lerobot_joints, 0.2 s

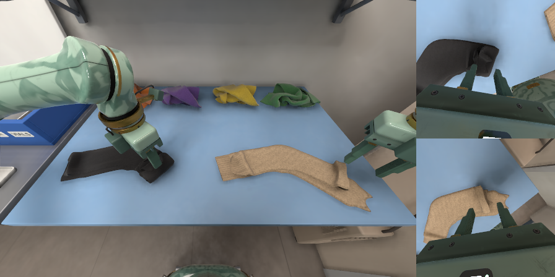R joints 119 86 -84 133 -123 126 -142, 398 -363 884, 1 0 -100, -58 -82 0, 50. L joints 111 43 -80 128 139 -118 85, 428 145 867, -3 -4 -100, -65 -76 4, 39. Torso joints 143. Base. Head 0 50. Camera 240 0 1167, 64 0 -77, 0 -100 0
{"right_j1.pos": 119.3, "right_j2.pos": 86.2, "right_j3.pos": -83.8, "right_j4.pos": 132.7, "right_j5.pos": -123.4, "right_j6.pos": 126.2, "right_j7.pos": -141.9, "right_grip.pos": 46, "left_j1.pos": 111.4, "left_j2.pos": 43.3, "left_j3.pos": -80.4, "left_j4.pos": 128.5, "left_j5.pos": 139.5, "left_j6.pos": -117.8, "left_j7.pos": 85.5, "left_grip.pos": 36, "t1.pos": 142.6, "forward.pos": 0.0, "left.pos": 0.0, "turn_left.pos": 0.0, "pan.pos": 0.0, "tilt.pos": 50.0}

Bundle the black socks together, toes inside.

{"right_j1.pos": 119.3, "right_j2.pos": 86.2, "right_j3.pos": -83.8, "right_j4.pos": 132.7, "right_j5.pos": -123.4, "right_j6.pos": 126.2, "right_j7.pos": -141.9, "right_grip.pos": 46, "left_j1.pos": 116.2, "left_j2.pos": 38.1, "left_j3.pos": -85.9, "left_j4.pos": 131.4, "left_j5.pos": 137.0, "left_j6.pos": -120.2, "left_j7.pos": 94.2, "left_grip.pos": 38, "t1.pos": 142.6, "forward.pos": 0.1, "left.pos": 0.1, "turn_left.pos": 0.0, "pan.pos": 0.0, "tilt.pos": 50.0}
